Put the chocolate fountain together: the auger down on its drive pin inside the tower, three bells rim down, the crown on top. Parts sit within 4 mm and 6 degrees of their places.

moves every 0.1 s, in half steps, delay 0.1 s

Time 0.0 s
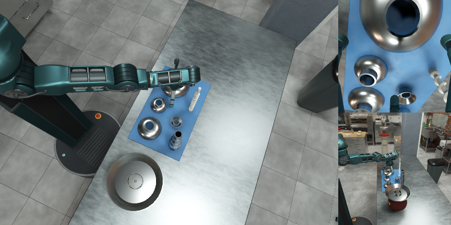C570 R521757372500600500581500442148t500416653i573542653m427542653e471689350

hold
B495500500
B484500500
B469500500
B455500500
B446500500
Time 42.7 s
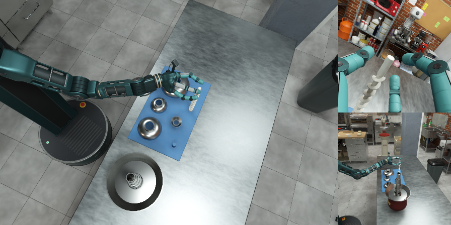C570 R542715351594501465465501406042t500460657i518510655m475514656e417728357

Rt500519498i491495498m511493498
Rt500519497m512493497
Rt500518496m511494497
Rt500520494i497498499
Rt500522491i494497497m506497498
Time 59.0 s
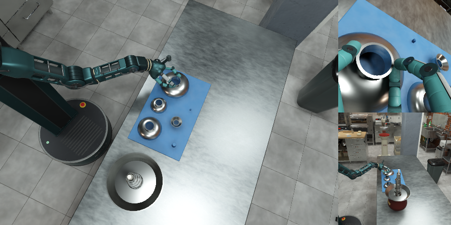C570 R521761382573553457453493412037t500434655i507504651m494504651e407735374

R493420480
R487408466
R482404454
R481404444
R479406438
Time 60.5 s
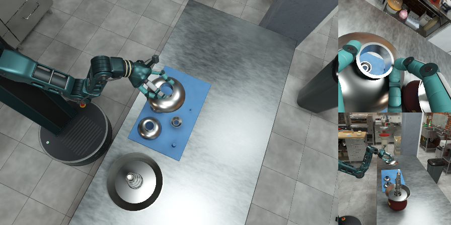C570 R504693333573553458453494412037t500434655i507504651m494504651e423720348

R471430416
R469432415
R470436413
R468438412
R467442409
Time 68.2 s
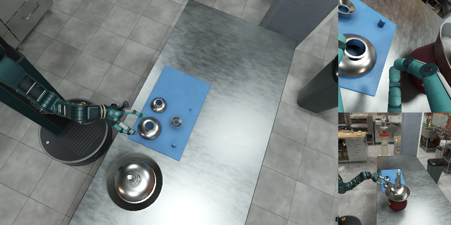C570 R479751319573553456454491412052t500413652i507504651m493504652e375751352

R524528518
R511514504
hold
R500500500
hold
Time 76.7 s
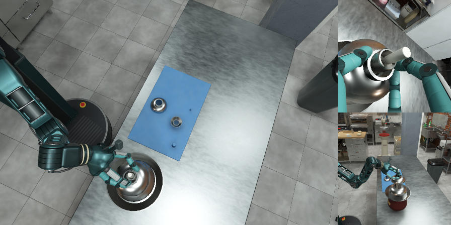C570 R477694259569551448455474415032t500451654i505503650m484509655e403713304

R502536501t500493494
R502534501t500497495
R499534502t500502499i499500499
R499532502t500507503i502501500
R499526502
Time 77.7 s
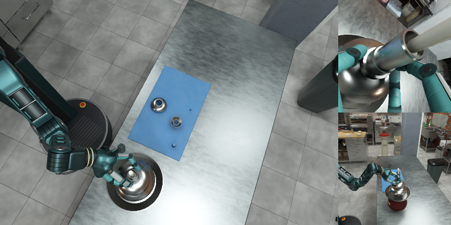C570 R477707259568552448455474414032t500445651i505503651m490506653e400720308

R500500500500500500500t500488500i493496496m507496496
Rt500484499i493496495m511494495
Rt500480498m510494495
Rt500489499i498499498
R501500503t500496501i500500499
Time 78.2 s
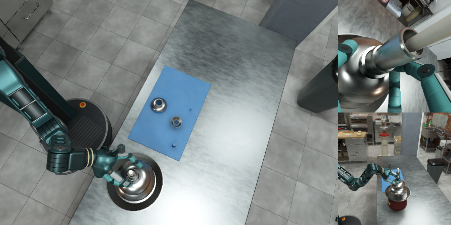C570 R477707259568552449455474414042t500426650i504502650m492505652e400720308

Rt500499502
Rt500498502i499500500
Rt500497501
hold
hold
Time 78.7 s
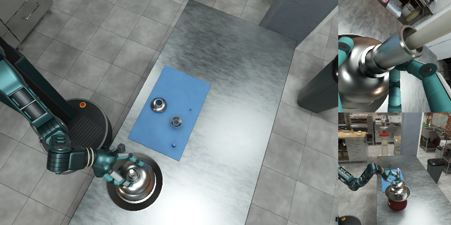C570 R477707259568552448455474414045t500422652i506504651m493504652e400720308

hold
hold
hold
hold
hold
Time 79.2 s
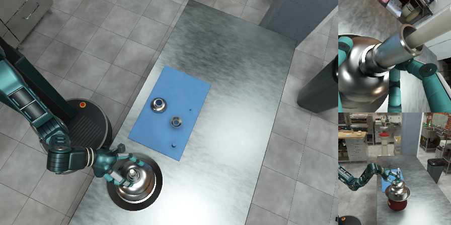C570 R477707259568552448455474414045t500422652i507504652m494504652e400720308

R488494500
R475488504
R455488519
R443490537
R443494551
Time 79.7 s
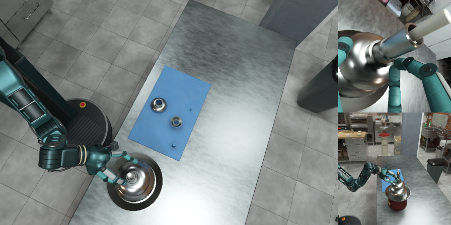C570 R469705263568552448455474414045t500422652i507504652m494503651e397723308

R450502562
R469518577503500499500
R490532593504500497500
R507542600504500497500
R516546600504500497500
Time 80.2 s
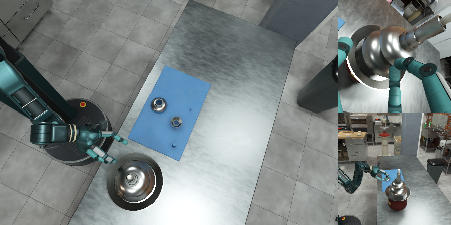C570 R462710284569551449454476414045t500422652i507504652m494503651e393735321

R522548597504498497500
R528550595504498497500
R532550592504498497500
R534552592505498496500
R535554590505498496500
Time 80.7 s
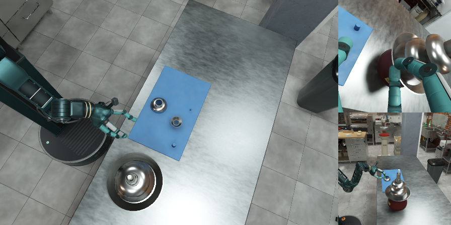C570 R470723310571551452455481413045t500422652i507504652m494503651e388745341

R536554588505500496500
R538554589505500496500
R541554588504498497500
R542556587504498497500
R543558585505498496500
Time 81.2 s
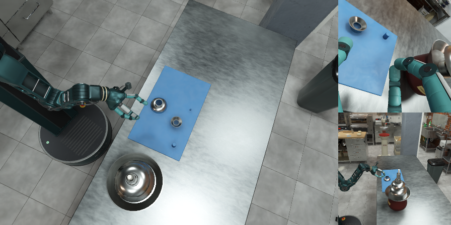C570 R481738333573551453454485412045t500422652i507504652m494503651e382749354

R542560582
R544560579504498497500
R542558569504498497500
R539554553
R532542533501498498500
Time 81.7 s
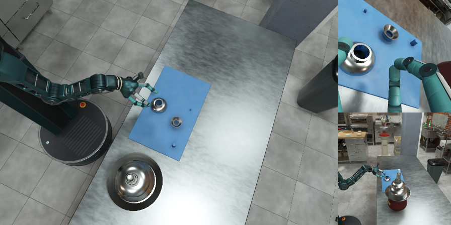C570 R492754352574550455454488412045t500422652i507504652m494503651e381750360

R521530516
R510514503
R502504501
hold
hold
R505510496503502499500
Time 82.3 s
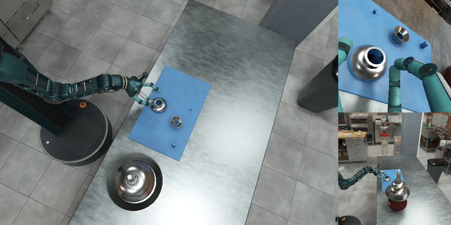C570 R495758355575550456455489411045t500422652i507504652m494503651e382749361

R510522490505502498500
R517532486504502497500
R520534488503502499500
R520526497
R516516504
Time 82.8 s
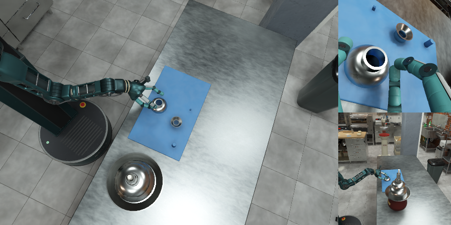C570 R499764352574551456453492412045t500422652i507504652m494503651e384749360

R508508507
hold
hold
hold
Rt500522502
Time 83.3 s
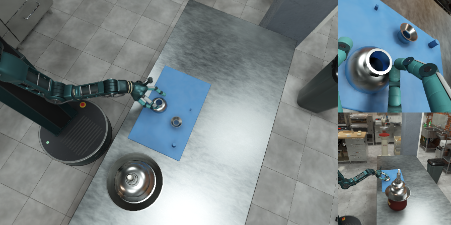C570 R500766353574551456453492412045t500422652i507504652m494503651e384748360

Rt500523502
Rt500521501
Rt500515498
Rt500510498
Rt500509498
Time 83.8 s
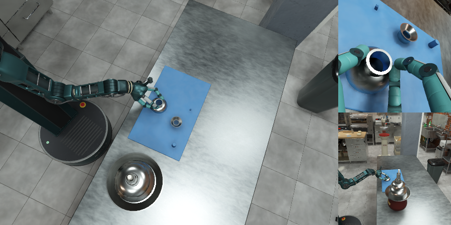C570 R500766353574551456453492412027t500449653i507504652m494503651e384748360

Rt500511497
Rt500514497
Rt500516496
Rt500518497
Rt500520497
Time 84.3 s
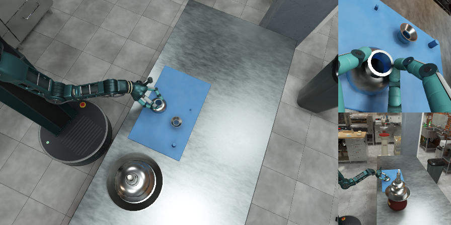C570 R500766353574550456453492412026t500452652i507504652m493504652e384748360

Rt500521497
R500498500t500522497
R500486500t500522497
R499470497
R499442490
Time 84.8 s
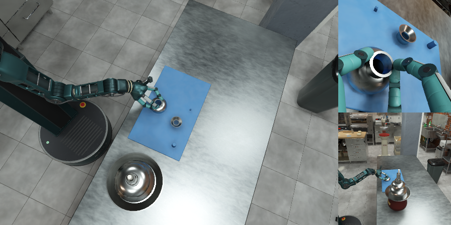C570 R500763353574551456454492412025t500456653i504503651m488507654e385748360

R495420479
R491406463
R488400450
R486402442
R486404438498500499500
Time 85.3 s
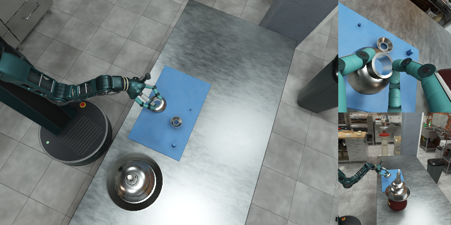C570 R497738343574551456454492412025t500457653i504502650m487508655e392745356

R485408435
R483410431
R481412430
R482412429
R483414427
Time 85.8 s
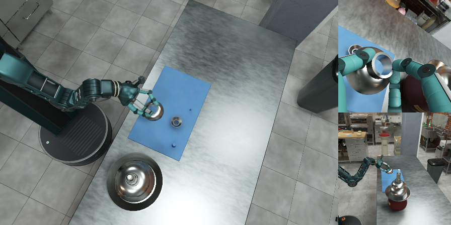C570 R493714324575550456454491412025t500457653i504502650m487508655e404737345

R482416424
R482418424
R480418423499500502500
R480420420
R479422418
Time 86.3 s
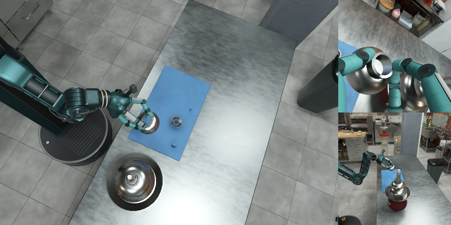C570 R488692304574550456454491412025t500457653i504502650m487508655e414722327

R479426418
R480426416498500499500
R479428413
R478432411
R476438407
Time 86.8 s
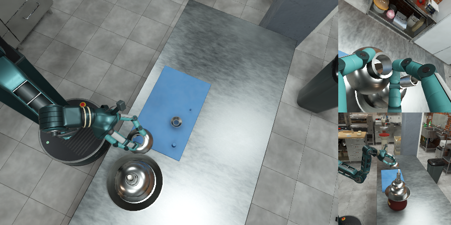C570 R482673281574550456454490412025t500457653i504502650m487508655e413704307

R475446404
R477464408
R479482418
R485500439
R491510463
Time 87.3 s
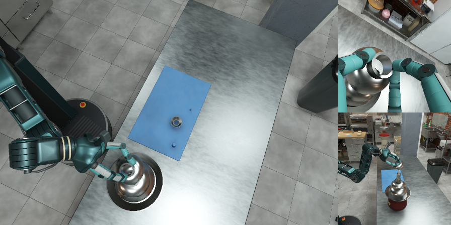C570 R476665258575550456454490412025t500457653i504502650m487508655e406692294

R497510485
hold
hold
hold
R504508502495500502500
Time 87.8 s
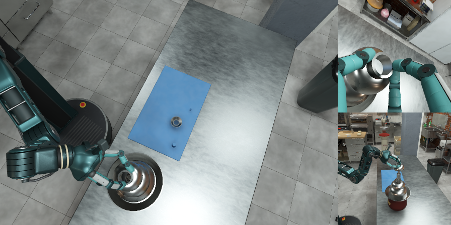C570 R476667256575550456454490412025t500457653i504502650m487508655e405693293

R506520506490500506500
R509530509484500509500
R508534511480500512500
R506542510484500509500
R503548506490500506500
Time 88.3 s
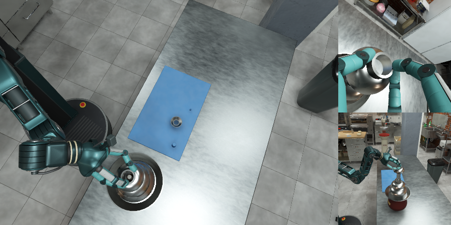C570 R478675258571548449455475414025t500457653i504502650m487508655e407699298

R501546503
R498538499
R498530499
R500526500
R500528500
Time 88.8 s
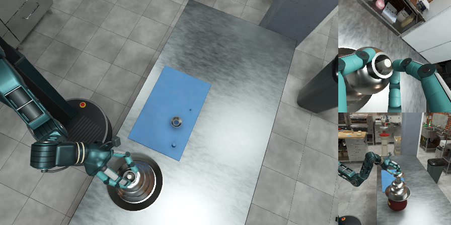C570 R478685258570548448456473415025t500457653i504502650m487508655e405707301

R500534500
R500538500
R500536500
R500530500
R500526500t500493499i497498498
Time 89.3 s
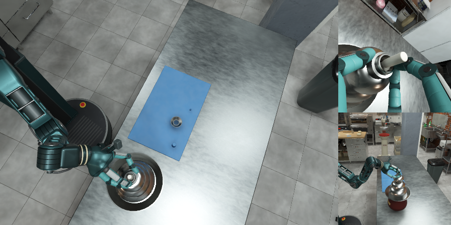C570 R477693258571548448455473415028t500457653i509505653m487508655e403713304

Rt500490498i491495494
Rt500489497i487492492
R502500501t500496497i490494493
Rt500503499i496498498
Rt500507501i498499499
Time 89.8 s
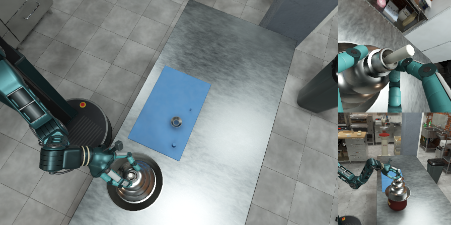C570 R478695258570548448456473415028t500447650i505503650m493504652e403714304

Rt500507502i499499499
Rt500508503i498499499
Rt500511503i498499499
R500500500t500514502
Rt500516499
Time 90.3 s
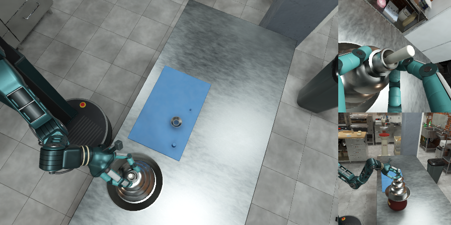C570 R478695258571548448456473414026t500452655i506504651m492504652e403714304

Rt500514498i501500500m504498498
Rt500480499i507504500m498501500
Rt500475498
Rt500475497i507504500m500500499
Rt500477495i507504499
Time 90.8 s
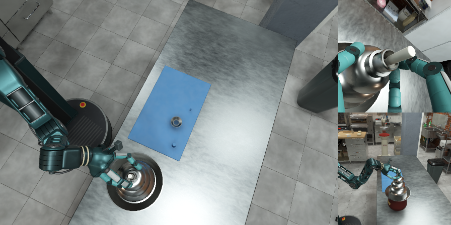C570 R478695258570548448456473415046t500431653i512507651m490506653e403714304

Rt500488498i507504499m502499499
Rt500494500i508505500m504498499
Rt500499501i510506501m505497499
Ri511506501m506497499
Ri511506501
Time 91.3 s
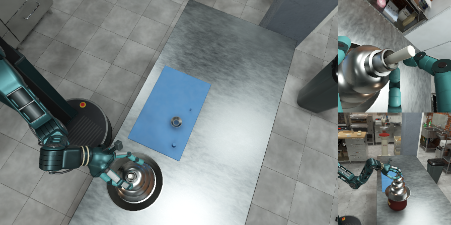C570 R478695258570548448456473415062t500419652i524514651m492504653e403714304

Ri511506500
Ri510506500m501500498
Rm498501499
Rm495503499
Rm493504500
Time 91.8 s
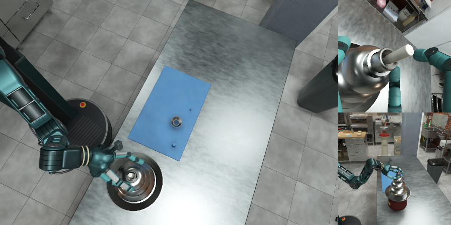C570 R478695258570548448456473415072t500419652i537521651m492505652e403714304

Rm494504501
Rm496502502
Rm501499502
Rm505497501
R493498501
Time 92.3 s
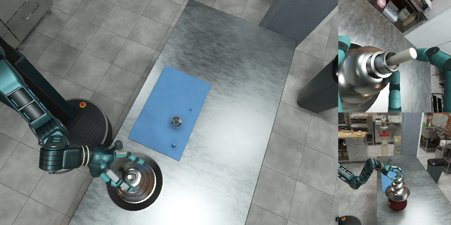C570 R478695258570548448456473415076t500419652i537521651m487508654e403714304

R484492500m508495497
R467488510m510494495
R452488526m506496496
R449492536t500503501i501500501m499500500
R458498536t500504501m496502502
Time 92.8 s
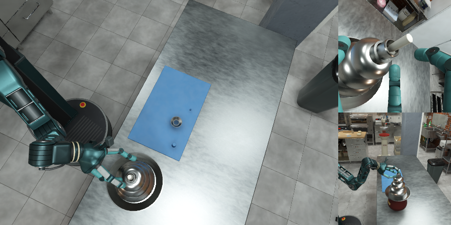C570 R468693263571548448456473415069t500419652i537522651m496502650e399717304

R473510540t500505500m495503502
R488528551502500501500
R502544567504500502500t500502500
R511558579504502502500
R520564584504502500500
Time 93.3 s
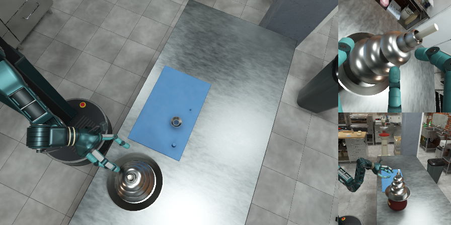C570 R466701278570550448455474414070t500425653i538522652m491505652e398727314

R527566583
R532566579504502500500
R537566575506502501500
R542568573
R548568572504500500500
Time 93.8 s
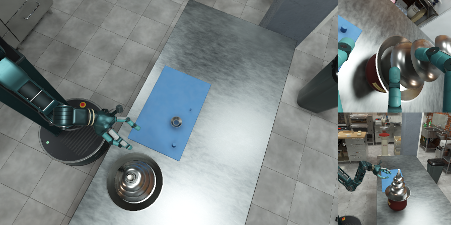C570 R475719299569552449454477414070t500425653i538522652m491505652e395739334

R551568569506502501500
R555566566506502501500
R560568562504500500500
R561568559504500500500
R563566555504502500500
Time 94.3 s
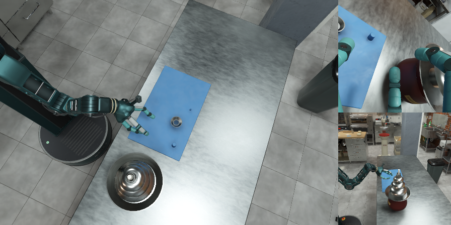C570 R490738317567555450453481414069t500425653i538522652m491505652e394744346

R567566553504502500500
R572566548504500500500
R575566543505500498500
R572562535505500498500
R564558524
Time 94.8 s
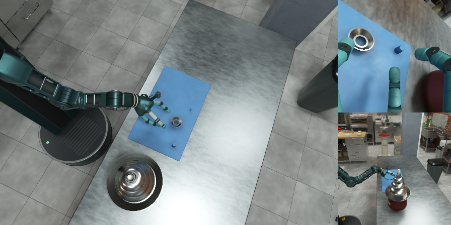C570 R509756329567557452451484414070t500425653i538522652m491505652e400741352

R550544513503500499500
R534530505
R517516498
R506508497
hold
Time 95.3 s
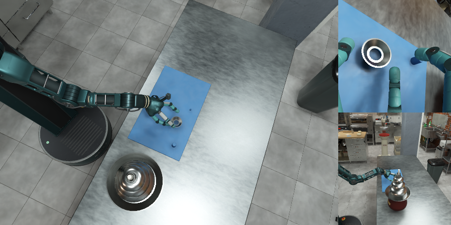C570 R517763331567557452451485414070t500425653i538522652m491505652e405738352

hold
hold
R507510495
R515520490
R518528487
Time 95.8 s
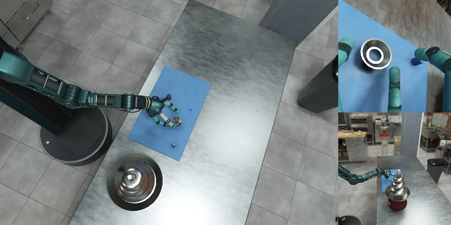C570 R518765330567557452451485414070t500425653i538522652m491505652e406737352

R520532488
R518526496
R516514504
R508506507
hold
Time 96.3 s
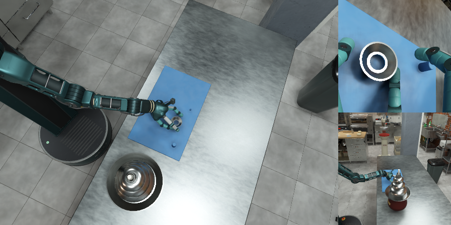C570 R523771329567557452451485414070t500425653i538522652m491505652e410733351

hold
hold
Rt500512500
Rt500523501
Rt500522501
Rt500518499
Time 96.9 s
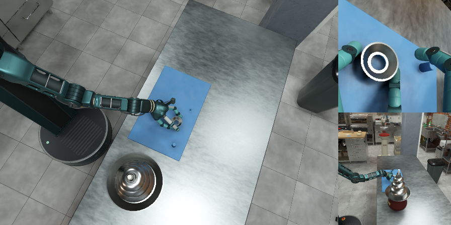C570 R522771329567557452451485414057t500444654i538522652m491505652e410734351

hold
Rt500511497
Rt500512497m502499500
Rt500513497m504498499
Rt500512498m507496498
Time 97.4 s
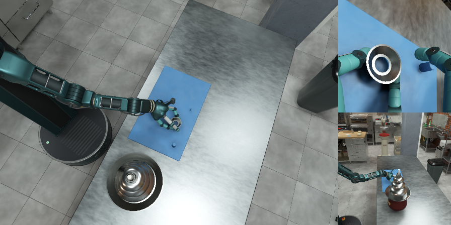C570 R522771329567557452451485414052t500455651i538522652m488507654e410734351

Rt500510500m510494496
Rt500508501m514492493
hold
R500498500
R500486500
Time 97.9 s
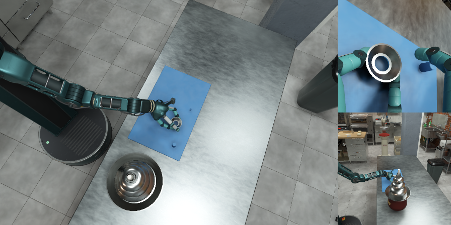C570 R522771329567557452451485414051t500453653i538522652m491505653e410734351

R500470500
R497446494
R493428487
R486414476
R481406464
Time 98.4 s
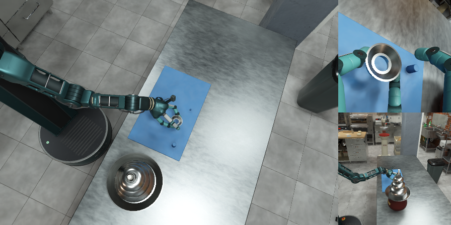C570 R521756326567557452452485414051t500453653i538522652m491505653e410733350

R476404457
R472406455
R470408451
R471410450
R470412447
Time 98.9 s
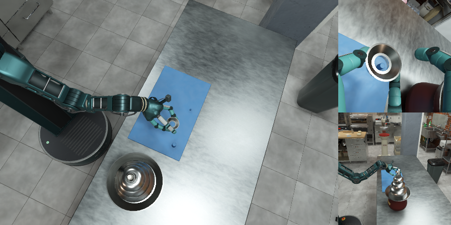C570 R513731314567557452452485414051t500453653i538522652m491505653e412730342

R468414446501500503500
R466416445
R464416444
R464416441
R464418441
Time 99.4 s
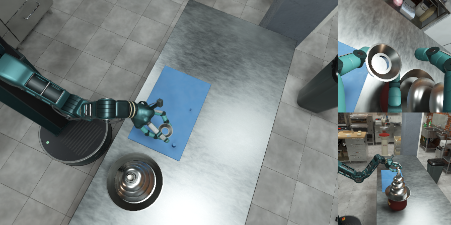C570 R504708299566558453452485414051t500453653i538522652m491505653e417721330

R463420439
R463422439
R461424438
R460426435
R459428434
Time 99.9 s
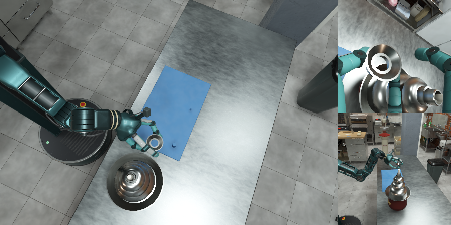C570 R494687283566558453452485414051t500453653i538522652m491505653e418707315

R458430431
R455436428
R453444427
R454462429
R459482437
